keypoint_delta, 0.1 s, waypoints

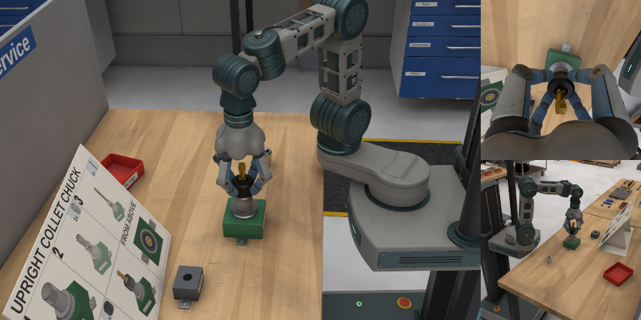R -32 708 908, 0 100 1, 79 0 -62, 43, tips 0 -30 157, 30 0 157, 0 31 157, -31 0 157. Base. Camera 834, -3 58 81, 100 5 0

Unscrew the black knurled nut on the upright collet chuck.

R501496500499500471497500529t500526487i463500478m500463479r538500478 B500500500
